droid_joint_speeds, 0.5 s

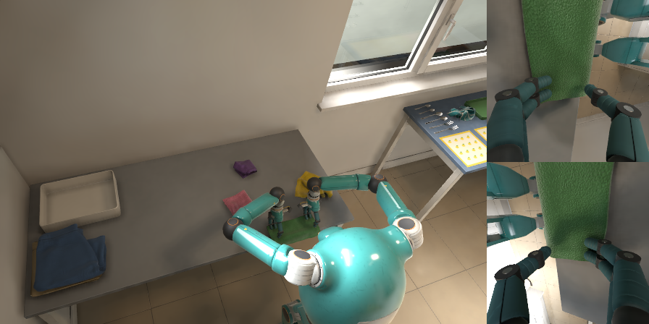R joints 74 35 -74 94 91 -89 71, 357 -63 33, -31 -2 -95, 95 2 -31, 50, tips 0 -35 145, 12 33 147, -12 33 146. L joints 67 47 -69 102 -91 91 -113, 354 141 33, -31 1 -95, -95 -1 31, 50, tips 0 34 145, 12 -32 146, -12 -33 146. Torso joints 486. Base. Camera -375 673 1567, 60 -26 -76, -32 -94 7

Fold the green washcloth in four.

[0.03, -0.05, 0.02, -0.19, 0.02, -0.03, -0.14, 0.60, 0.000, 0.000, 0.000, 0.000, 0.000, 0.000, 0.000, -0.003, 0.000, 0.04, -0.06, 0.00, -0.19, 0.02, 0.02, -0.13, 0.60, 0.000, 0.000, 0.000, 0.000, -0.002, 0.002, 0.000, 0.001, 0.002, 0.000, 0.000, 0.000, 0.000]
